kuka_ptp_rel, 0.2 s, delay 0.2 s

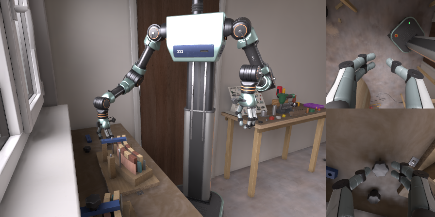R joints -6 31 77 32 -73 -81, 365 -456 836, 0 0 -100, 27 96 0, 46, tips 0 -32 145, 12 31 147, -12 31 147. L joints -19 27 131 27 -108 59, 305 298 1018, 0 0 -100, -75 -66 1, 23, tips 0 21 145, 12 -19 146, -12 -19 146. Torso joints 911. Base. Camera 1266 290 1320, -90 -37 -25, -38 93 -1

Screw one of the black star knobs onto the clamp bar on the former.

R: GRIP(40.4)
R: SET_thumb({thumb_x 0.0, thumb_y 3.9, thumb_z -0.2})
R: SET_index({index_x 0.0, index_y -3.2, index_z 0.0})
R: SET_middle({middle_x 0.0, middle_y -3.2, middle_z 0.0})
L: GRIP(24.2)
